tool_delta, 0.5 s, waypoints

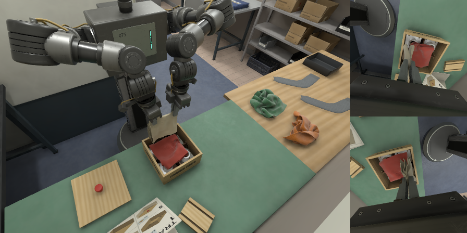R -69 554 433, 12 99 8, -54 0 84, 5. L 16 555 485, -11 99 -8, 53 0 -85, 6. Base. Camera 1639, 3 77 64, 100 -4 0

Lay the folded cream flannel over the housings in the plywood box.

R519416613495500500495 L512582614504500498501 B500500500
